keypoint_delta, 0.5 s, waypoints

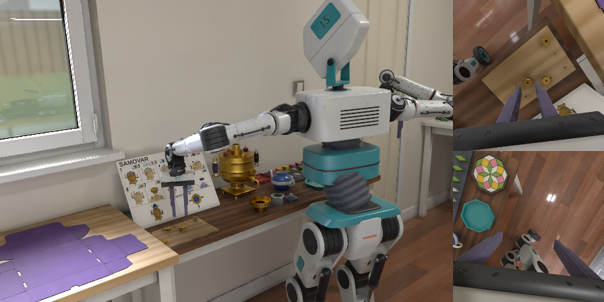R 701 432 1866, 0 100 0, 80 0 -61, 128. L -211 648 1549, 0 100 0, -99 0 -11, 36. Base. Camera 730, -1 25 97, 100 4 0

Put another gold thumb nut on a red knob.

R500500500 L501548502513500468487500528 B500500500
